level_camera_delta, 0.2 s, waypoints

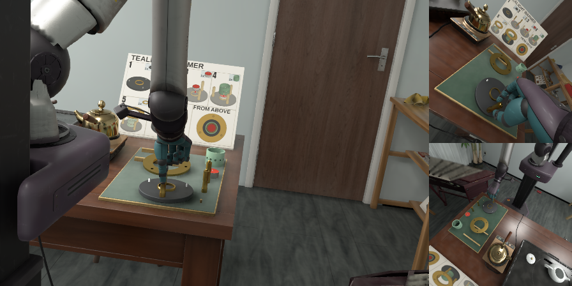R -73 412 1086, 1 100 4, 8 -4 100, 9, tips 14 30 125, 18 63 126, 7 45 70, -10 40 63, -22 41 56. Camera 1271, 3 28 96, 99 -11 0

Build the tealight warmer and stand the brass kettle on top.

R500500500500500500493t488505500i510495500m500500500r500500500l500500500
